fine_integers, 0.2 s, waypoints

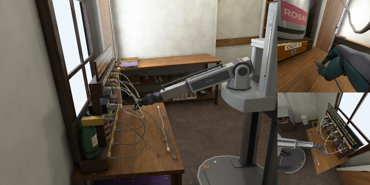R 779 -295 57, 48 -19 -86, 20 -92 32, 0, tips 17 36 122, 16 61 122, 7 33 70, -8 28 64, -17 31 56. Base. Camera 700 1330 798, 2 -94 -34, -100 1 -8
77944,-29537,5692,27600,4010,6727,0,1738,3585,12157,1585,6127,12202,691,3294,7034,-774,2848,6428,-1702,3116,5646,0,0,0

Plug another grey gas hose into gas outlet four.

85238,-29543,4779,26562,4201,6719,0,1974,5334,11457,1831,4452,11708,689,3298,7015,-787,2851,6309,-1640,3104,5750,-28,33,-1
